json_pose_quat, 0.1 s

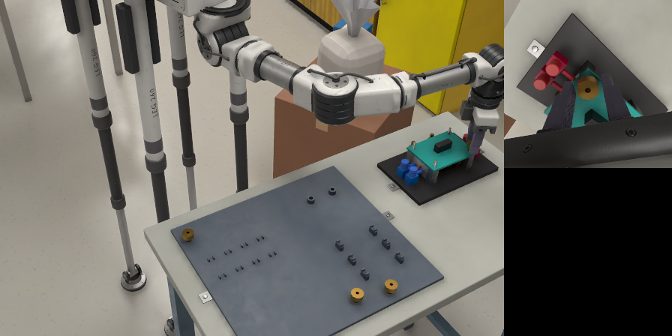R 779 302 78, 0 1 -100, 66 -75 0, 33. Base. Camera 1258 -885 1038, -54 52 -66, 70 72 0
{"arm": {"position": [0.779, 0.302, 0.078], "rotation": [0.003, -0.937, -0.350, -0.002], "gripper": 0.033}, "base": [0.000, 0.000, 0.000]}

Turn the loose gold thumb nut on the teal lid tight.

{"arm": {"position": [0.780, 0.302, 0.077], "rotation": [0.003, -0.816, -0.579, -0.001]}}
